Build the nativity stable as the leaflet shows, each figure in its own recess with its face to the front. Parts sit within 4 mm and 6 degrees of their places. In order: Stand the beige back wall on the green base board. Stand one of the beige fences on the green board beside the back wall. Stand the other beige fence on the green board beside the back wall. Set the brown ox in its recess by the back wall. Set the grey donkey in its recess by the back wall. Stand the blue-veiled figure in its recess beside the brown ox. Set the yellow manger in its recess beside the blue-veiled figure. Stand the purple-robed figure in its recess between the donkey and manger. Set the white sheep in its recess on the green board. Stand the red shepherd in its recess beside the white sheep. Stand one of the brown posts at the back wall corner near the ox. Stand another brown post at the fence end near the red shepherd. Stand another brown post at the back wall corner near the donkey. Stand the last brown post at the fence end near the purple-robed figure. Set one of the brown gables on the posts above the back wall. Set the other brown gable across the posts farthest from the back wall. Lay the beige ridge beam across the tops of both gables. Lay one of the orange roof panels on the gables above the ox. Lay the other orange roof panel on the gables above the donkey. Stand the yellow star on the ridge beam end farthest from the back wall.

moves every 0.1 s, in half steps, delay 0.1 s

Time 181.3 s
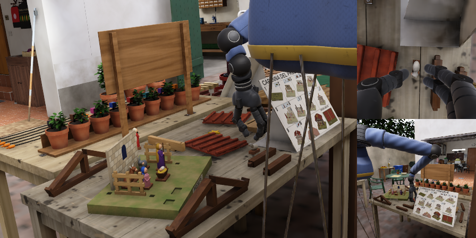C515 R556618606515598510572496431031t500473676i515526678m485526678e625478640

R508522503e510506499
R510534505
R506540504
R502538500
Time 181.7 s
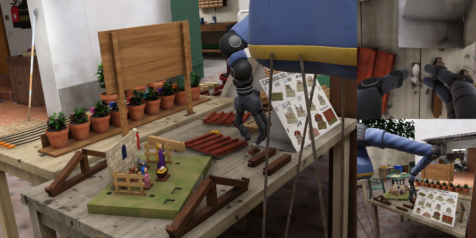C515 R557623607515598510572496431031t500473676i515526678m485526678e625479640

R500530498
R500518498
R500506496
hold
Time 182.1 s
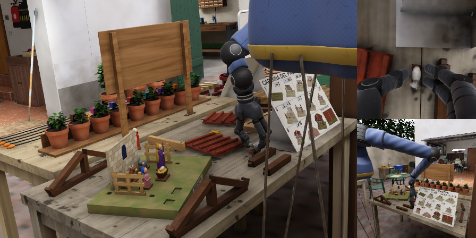C515 R558629608515598510572496431031t500473676i515526678m485526678e624483639

hold
hold
Rt500505500i500494500m500495500
hold
Rt500505500i500494500m500494500
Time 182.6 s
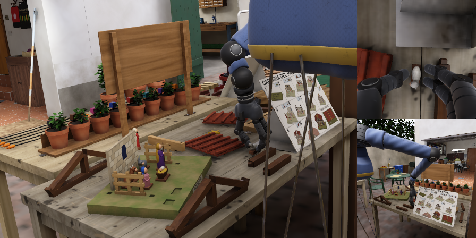C515 R558629607515598510572496431029t500473676i515525678m485525678e624484639

Rt500505500i500494500m500495500
Rt500505500i500494500m500495500
Rt500505500i500494500m500494500
Rt500505500i500494500m500498500
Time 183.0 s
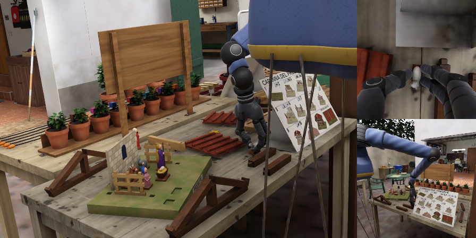C515 R558629607515598510572496431015t500480677i515517678m485518678e624484639

Rt500502499i500497499m500497499
Rt500508497i500494497m500493497
Rt500513494i500490495m500489495
R500492498t500515493i500489495m500489495
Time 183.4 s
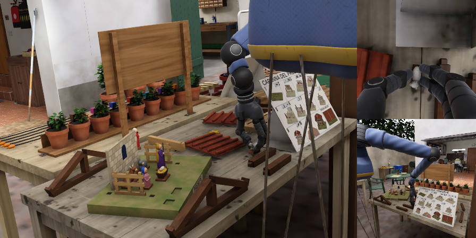C515 R558629607515598510572496431011t500482677i515514678m485516678e624484639

R500482498t500515494m500488496
R500472498
R500466496
R500470496
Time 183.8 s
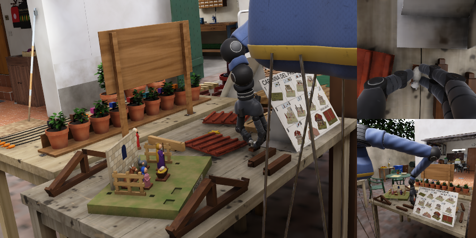C515 R558626608515598511572497431009t500483676i515514678m485516678e625482639

R500484498
hold
hold
R491486487500512502500
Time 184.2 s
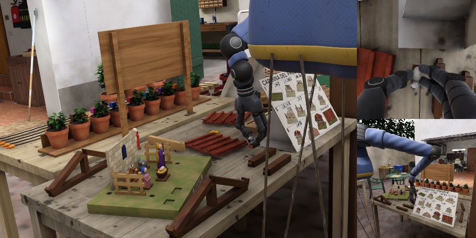C515 R558623608515598510572497431009t500483676i515514678m485516678e626480640

R480476473502524504500e492496503
R467476458503538508500e480500501
R457482447503550508500
R448486437501556508500
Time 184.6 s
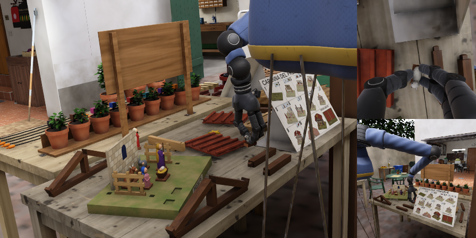C515 R553620602513599509556500417009t500483676i515514678m485516678e623480640

R444488435501558510500
R444492431499560510500
R444492431499560508500e457524493
R443492429498560506500e451524491
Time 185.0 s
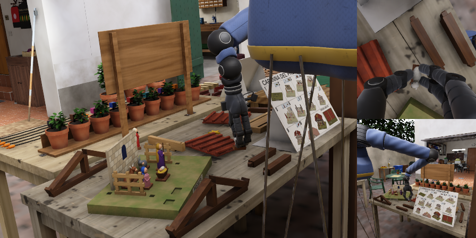C515 R541618588509600504517503401009t500483676i515514678m485516678e615485639

R441492428498560506500e453528489
R441494424496558506500e453532485
R437492424496558506500e449532483
R439494424496558506500e445526483
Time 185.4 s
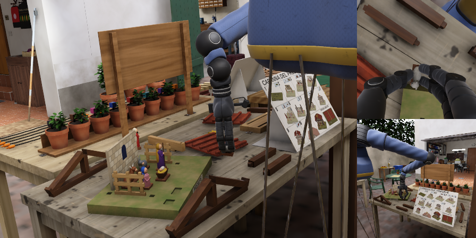C515 R528617573506600500474502404009t500483676i515514678m485516678e603491636

R437494426496558506500e429502486
R437494426496558504500e429500486
R437492426494558502500e439516480
R441494424492560503500e452532475
